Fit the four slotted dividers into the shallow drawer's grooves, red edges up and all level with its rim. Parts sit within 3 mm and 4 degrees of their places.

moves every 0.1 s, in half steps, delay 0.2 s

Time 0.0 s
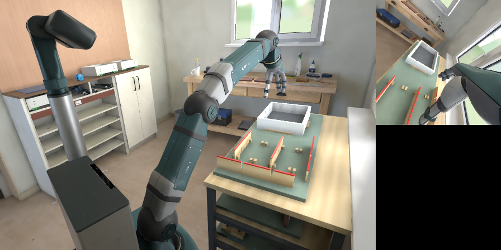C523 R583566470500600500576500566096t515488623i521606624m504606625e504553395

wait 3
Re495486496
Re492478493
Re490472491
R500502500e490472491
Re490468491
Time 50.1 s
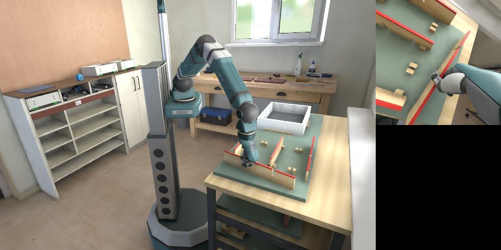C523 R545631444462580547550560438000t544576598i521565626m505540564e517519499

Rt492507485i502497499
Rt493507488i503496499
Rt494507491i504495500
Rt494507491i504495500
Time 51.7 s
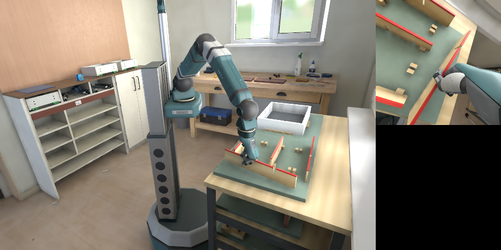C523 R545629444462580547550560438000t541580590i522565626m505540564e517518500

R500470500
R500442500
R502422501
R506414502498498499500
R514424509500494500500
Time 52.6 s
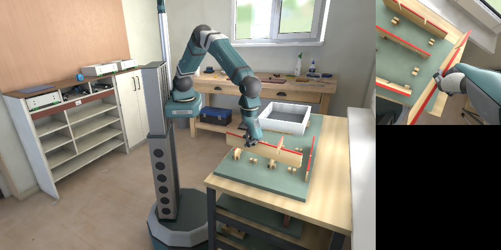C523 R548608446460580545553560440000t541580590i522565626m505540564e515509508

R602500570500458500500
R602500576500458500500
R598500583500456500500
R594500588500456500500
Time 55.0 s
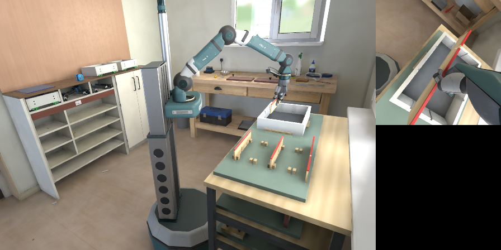C523 R623607557463580453551560562000t541580590i522565626m505540564e550511561

R500504500
hold
hold
hold
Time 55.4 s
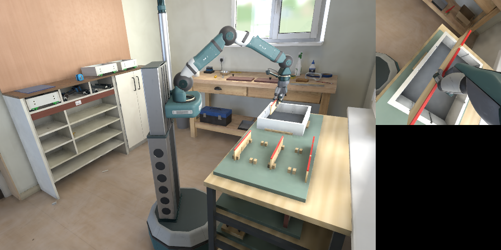C523 R623609558463580453551560562000t541580590i522565626m505540564e550512561

hold
R498508493501500498500
R495516488499500496500
R497520491
R497518497501500498500
R500518500
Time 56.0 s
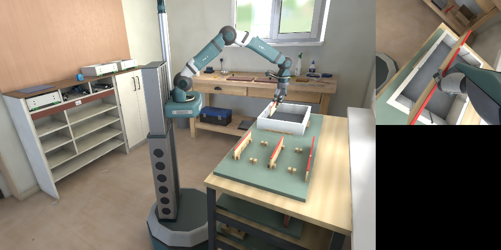C523 R623611556464581453552559562000t541580590i522565626m505540564e550512561

R500518500
R500518500
R498518499
R498514499
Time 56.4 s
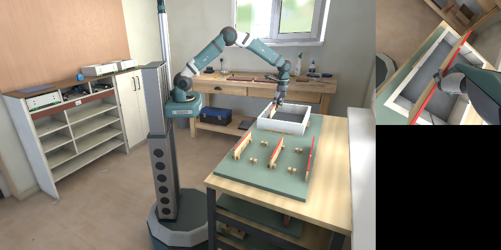C523 R623615556465581453552559562000t541580590i522565626m505540564e551513561

R500508500
R500504500
hold
hold
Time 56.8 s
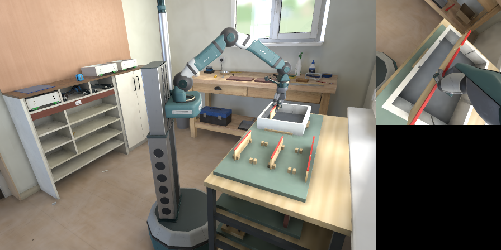C523 R623618556465581453552559562000t541580590i522565626m505540564e552514561

hold
R500508500
R500520500
R500530500
R499536502
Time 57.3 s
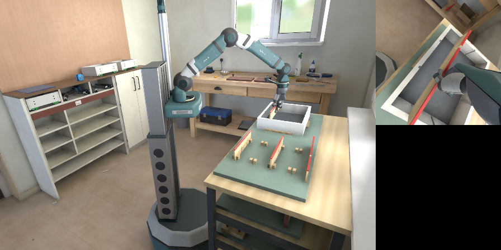C523 R622619556465581453552559562000t541580590i522565626m505540564e552514561

R499536502
R500534500
R500526500
R500518500
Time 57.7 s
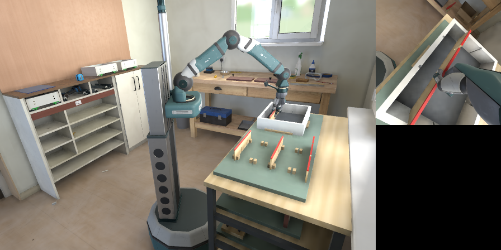C523 R622627556465581453552559562000t541580590i522565626m505540564e555517561

hold
hold
hold
Rt513484515i499500500
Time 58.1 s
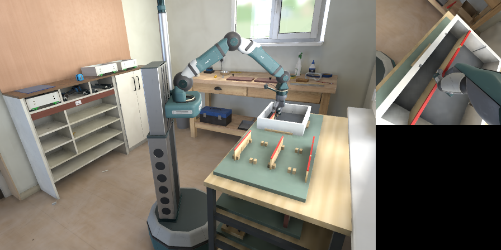C523 R622630556465581453552559562000t541580590i522565626m505540564e556519561

Rt519469521i498500499
Rt519469520
Rt523464510i498501499
Rt522477500i500501500
Rt515488498i501500501
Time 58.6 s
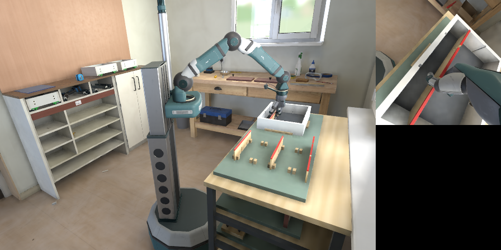C523 R622630556465581453552559562000t556557609i520564625m505540564e556519561

Rt506499497
Rt502504498
Rt502506496
Rt502506496
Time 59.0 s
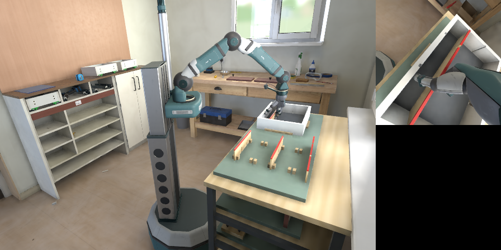C523 R623630556465581453552559562001t575537610i521565625m505540564e556519561

Rt502505496
Rt502502498
Rt502497501
R500488500t501492503
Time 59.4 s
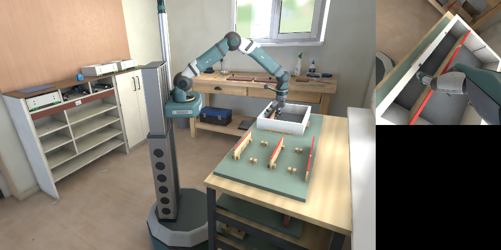C523 R622630556465581453552559562000t576544606i521565626m505540564e556519561

R498470499t500488505
R498444499t499486504
R499426497500502500500t497494503
R502434488500514500500t494505502
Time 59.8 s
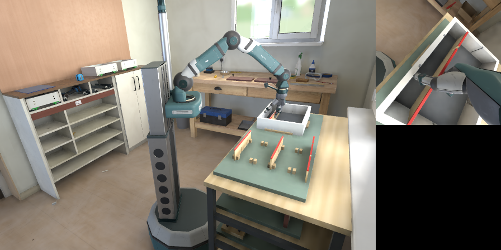C523 R622626556465581453552559562002t576536610i521565626m505540564e555518561

R505452476500530500500t493510501
R509476459502552501500t494510500
R510492442502570501500t496506500
R513500426501586503500t498502501
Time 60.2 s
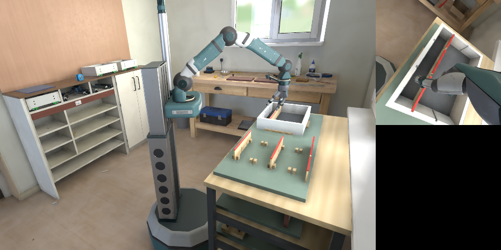C523 R623613553459581459561558554000t570538613i521565626m505540564e551513559

R515500419502596501500t498501500
R514500414502598501500
R513500412502598501500
R513500410502600501500t500501500
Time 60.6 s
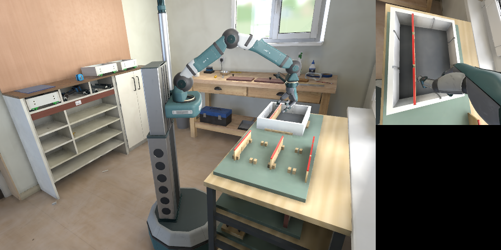C523 R625613539442581493581558508000t567542613i521565626m505540564e553515551

R513502406502600501500
R510500400502600501500
R505500397500598500500
R502500392500600500500
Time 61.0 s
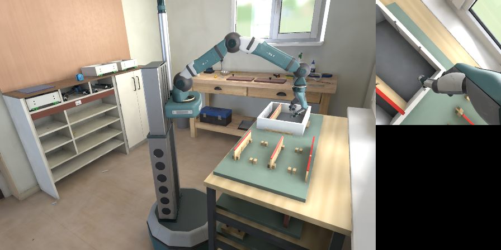C523 R628613522452580535566559454000t566543613i521565626m505540564e554520541

R499500389500600500500
R494500385500598500500
R488502383500598500500
R482500383500596500500
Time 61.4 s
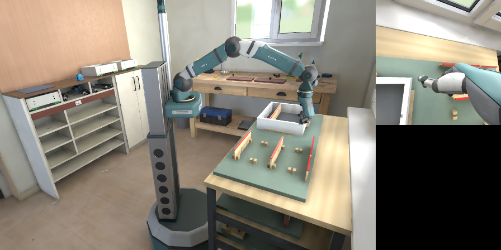C523 R629613500486580558519560422000t566543613i521565626m505540564e552524530

R478500388500590500500
R479504407500574500500t500499500
R482508431500554500500
R489510461500532500500
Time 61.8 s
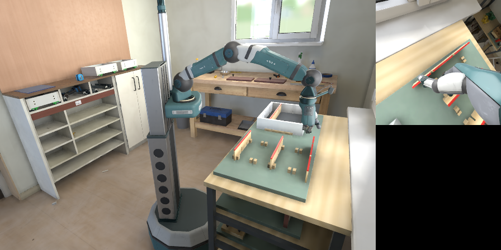C523 R627613478522580556471560425000t566544613i521565626m505540564e550529519

R495512484500514500500
R499512496500504500500
R500510500
R500506500
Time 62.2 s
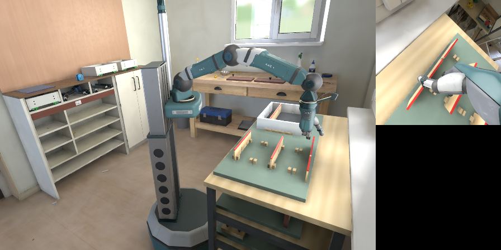C523 R625615468536580548452560436000t566543613i521565626m505540564e549532515

hold
R500502500
hold
hold
